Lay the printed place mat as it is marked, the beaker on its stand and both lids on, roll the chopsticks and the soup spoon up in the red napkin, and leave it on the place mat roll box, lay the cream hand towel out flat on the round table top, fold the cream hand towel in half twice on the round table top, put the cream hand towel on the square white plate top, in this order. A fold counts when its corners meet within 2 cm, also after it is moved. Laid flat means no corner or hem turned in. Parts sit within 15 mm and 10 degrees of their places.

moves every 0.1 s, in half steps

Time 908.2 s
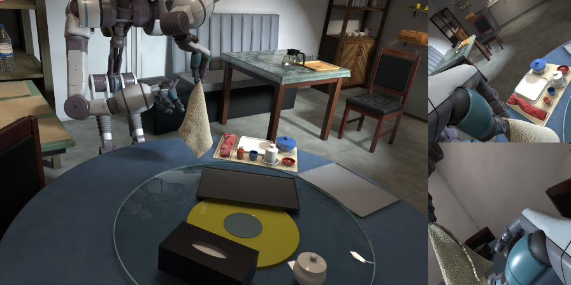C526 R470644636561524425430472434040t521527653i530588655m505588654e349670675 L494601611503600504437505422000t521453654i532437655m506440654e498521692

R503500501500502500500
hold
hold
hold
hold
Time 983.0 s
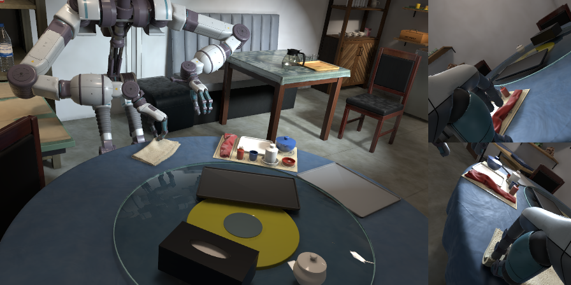C526 R448688650510599497595490471000t523548653i531568655m506566654e307628633 L499665689524590464451543575056t521480653i530404654m506404654e543590813

R475502498500482500500
R475500498502484499500
R475500498503484501500
R473500496501482502500
R475500495500482500500e480460484
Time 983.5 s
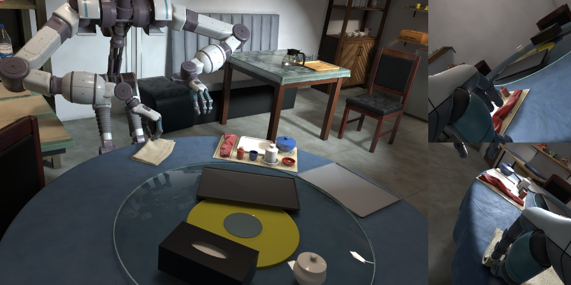C526 R442688650510599498598490486000t523548653i531568655m506566654e300621630 L499665689524590464451543575056t521480653i530404654m506404654e543590813

R476500492500482500500e479460485
R474500493503482501500
R475500495503482501500
R474502493500482500500
R476500492500482500500
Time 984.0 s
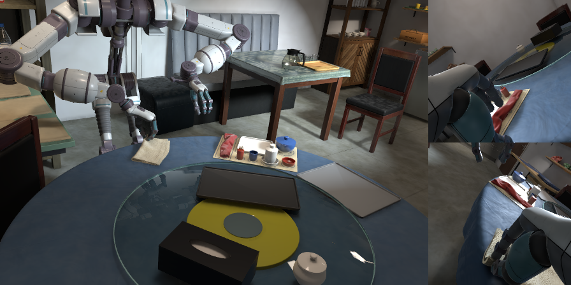C526 R435688648510599500599490501000t523548653i531568655m506566654e295612628 L499665689524590464451543575056t521480653i530404654m506404654e543590813

R476500489500482500500
R477500491501482502500
R477500491501482502500
R476500489501482502500
R475502488500482500500
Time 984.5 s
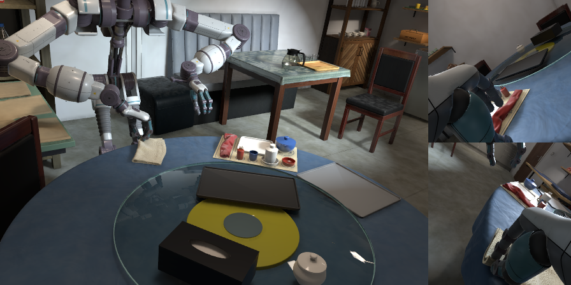C526 R429688645510600501598490517000t523548653i531568655m506566654e292603625 L499665689524590464451543575056t521480653i530404654m506404654e543590813

R478500488502482499500e497460488
R476500489503482501500
R477500486501482502500
R477502486501482502500
R480500487500482500500
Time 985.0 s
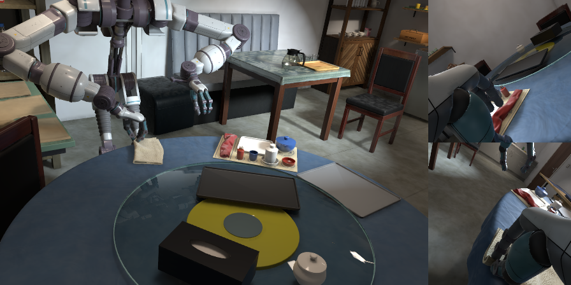C526 R424688642510599503594490532000t523548653i531568655m506566654e290595623 L499665689524590464451543575056t521480653i530404654m506404654e543590813

R480500487500482500500
R480500487500482500500e496488498
R480500487501484502500
R483500489501486502500
R488500493500490500500
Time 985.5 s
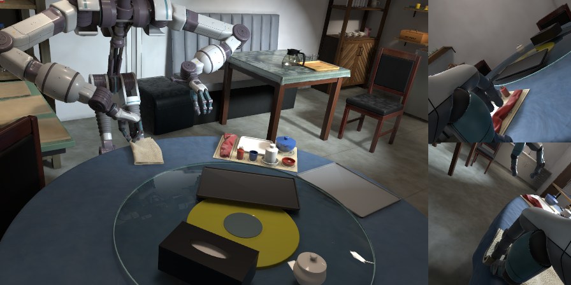C526 R419688639509599505589490545000t523549653i531568655m506566654e289593623 L499665689524590464451543575056t521480653i530404654m506404654e543590813

R492500495500494500500
hold
hold
hold
R497500499
R492500498
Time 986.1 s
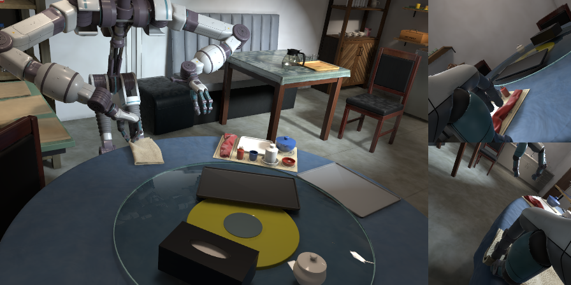C526 R418688639509599505588490546000t523549653i531568655m506566654e288593624 L499665689524590464451543575056t521480653i530404654m506404654e543590813

R487500499
R487500499
R487502499
R484502498
R486502500
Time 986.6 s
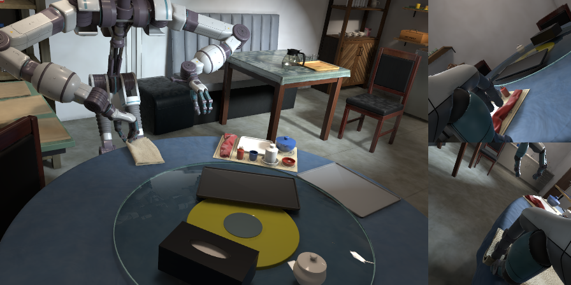C526 R414688639509599505588490546000t523549653i531568655m506566654e285593625 L499665689524590464451543575056t521480653i530404654m506404654e543590813

R490500499
hold
R502502503500502500500
R506502506500504500500
R509502506500504500500
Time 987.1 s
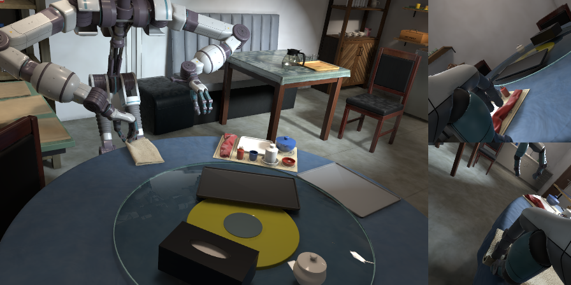C526 R414688639509599505589490545000t523549653i531568655m506566653e284593626 L499665689524590464451543575056t521480653i530404654m506404654e543590813

R508500505
R505500504500502500500
R502500503
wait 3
Rt501518493i498486495m500496498
Rt500510497i499493497m500500499
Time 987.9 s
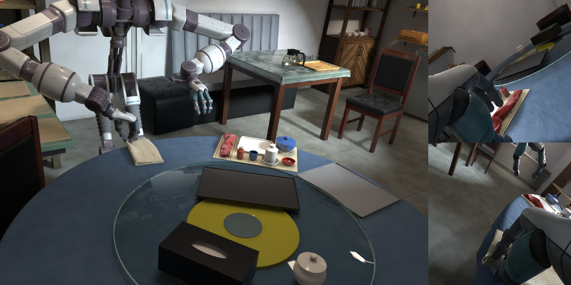C526 R415688640509599505589490544000t523548653i530568655m506565653e285593625 L499665689524590464451543575056t521480653i530404654m506404654e543590813

Rt499500500i499500499m500504501
Rt499497500i500502499m500505501
Rt499496500i500502499m500504501
Ri500501500m500503501
Rt499496500i500503500m500504500
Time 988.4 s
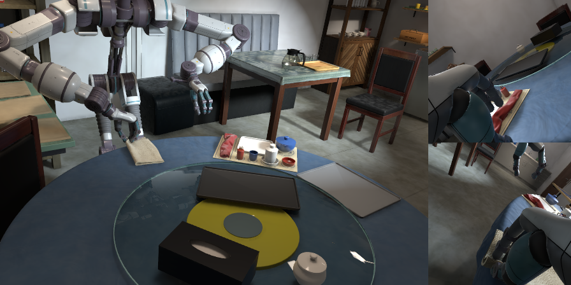C526 R415688640509599505589490544006t521544653i530571654m506571655e285593625 L499665689524590464451543575056t521480653i530404654m506404654e543590813

R499502498t500498500m500503500
Rt500497500i500504500m500503500
R496502498t500497500m500503500
Rt500497500i500504500m500504500
Rt500496500i500504500m500504500
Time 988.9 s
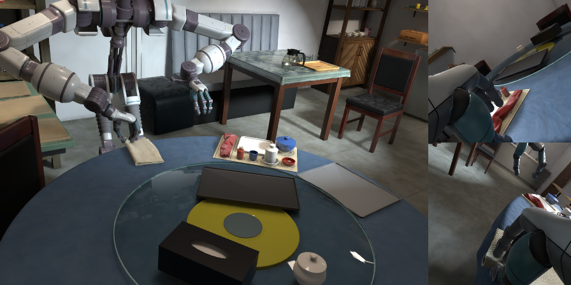C526 R414689640509599505589490544016t521540653i530576654m506576654e284593626 L499665689524590464451543575056t521480653i530404654m506404654e543590813

R499500498
Rt500496500i500504500m500504500
R497500499
R497502499t500495500i500504500m500505500
R496502498t500497500m500503500
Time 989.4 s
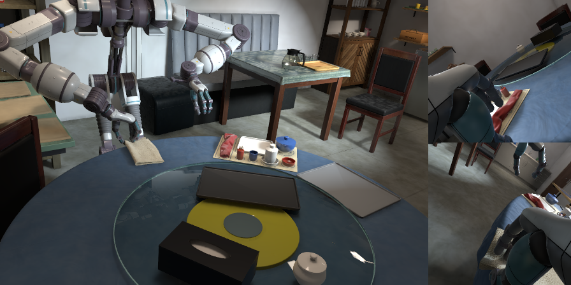C526 R414689639509599504589490544027t521534653i530582654m506582654e284593626 L499665689524590464451543575056t521480653i530404654m506404654e543590813

Rt500495500i500505500m500505500
hold
hold
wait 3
R500498500 L497500499t501498500i500501500m500502500
R500494500 L494502499t501496500m500501500
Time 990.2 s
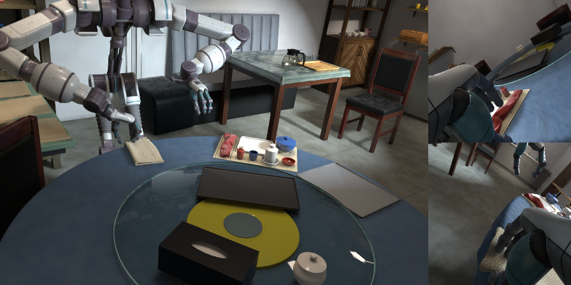C526 R414689639509599505589490544035t521530653i530586654m506586654e284593626 L499665689524590464451543575055t521480653i530404654m506404654e543590813

R500490500 L488502500497500499500t501493500i500504500m500502500
R500486500 L484502501496500498500t500499500i500499500m500501500
R498482501e498486497 L481504500496500498500t500502500i500500501e502510484
R498480501 L478504500496500498500i500499500
R500478500 L477504501496500498500
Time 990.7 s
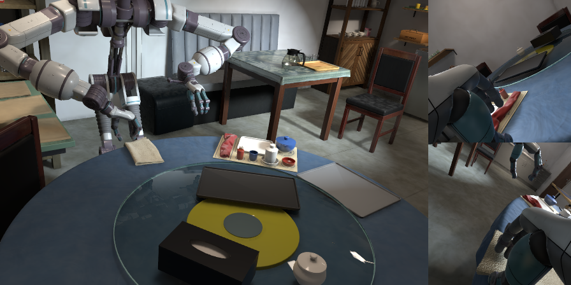C526 R413685639509599504589490544035t521530653i530586654m506586654e283590626 L495665689526589461451546574052t522478653i530405655m506406654e543593810

R499480498 L474506500496500498500
R497478495 L476504499
R495478492 L476504499496500498500
R490478485500502500500 L477504501496500498500
R485480481 L477506501496500498500
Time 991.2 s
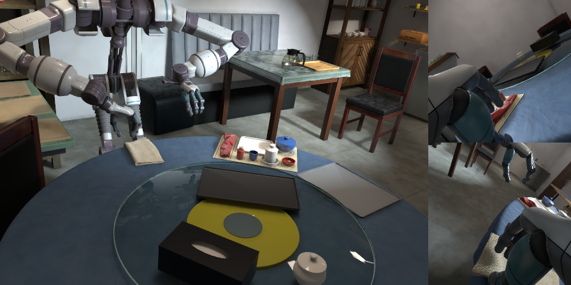C526 R412680638509599504590490543035t521530653i530586654m506586654e281588626 L489666689527587458452550573052t521478653i530406654m506406654e542599806

R481480474 L476506499496500498500
R479480471 L472506497496500498500
R479480468500502500500 L471510495495500496500
R478482469 L467510490495500496500
R476482468501502502500e482482509 L465514490495500496500e490538463
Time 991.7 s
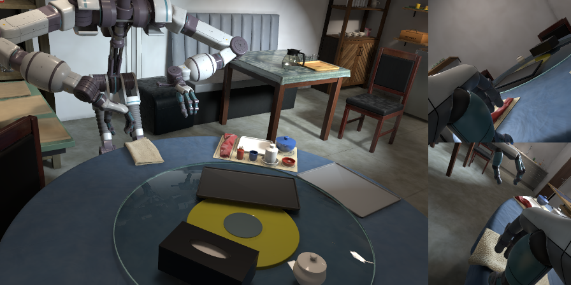C526 R407674631509599504590490542035t521530653i530586654m506586654e275586629 L482668688529584455454554571052t521478653i530405654m506406654e540607801

R476480468500502500500e484482508 L462514489495500496500e489540462
R479478468500502500500 L461514487495502496500e486542464
R478482469 L461516487495502496500e485546467
R479478468500502500500 L461514487493500497500e483544466
R478480469 L461516487493500497500e481544467
